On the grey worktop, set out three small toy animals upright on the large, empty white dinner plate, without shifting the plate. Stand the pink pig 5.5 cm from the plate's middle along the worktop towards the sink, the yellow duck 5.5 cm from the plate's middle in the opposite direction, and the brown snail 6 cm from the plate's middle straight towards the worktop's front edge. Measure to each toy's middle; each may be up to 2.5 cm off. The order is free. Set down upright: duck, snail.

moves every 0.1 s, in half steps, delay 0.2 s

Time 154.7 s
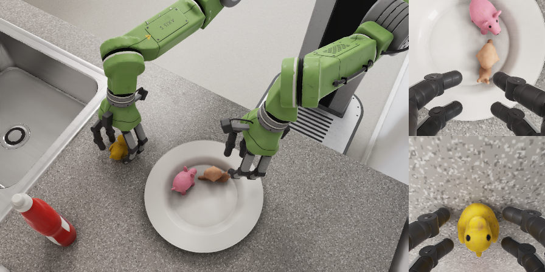C561 R448703351481593468586500448053t519466647i518534646m482534647r482466646e512643429 L521680331467593487484508598030t519523646i518477647m482477647r482524647e597640389

L597460459509470489500
Ri500501501 L595462458509472489500
L580468465509476492500
Ri500502501 L564472474507480493500e518482476
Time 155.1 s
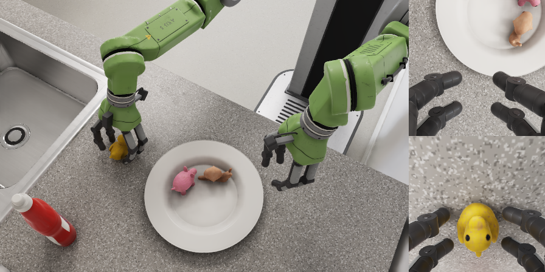C561 R448703351481593468586500448053t519465647i518534646m482534647r482466646e512643429 L540672322475596487464503593030t519523646i518477647m482477647r482524647e605636385

Rt500500499 L539484486e506494484
Le501498490
hold
hold
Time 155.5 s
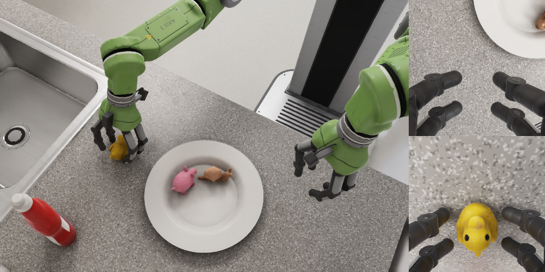C561 R448703351481593468586500448052t519466647i518533647m482534647r482466646e512644429 L553667316481597488452501587030t519523646i518477647m482477647r482524647e609633382

Rt500502500i500498500m500497499r500503500
Rt500504501i500495500m500495500r500505500
Rm500495500
Rt500504500i500495500m500495500r500505500
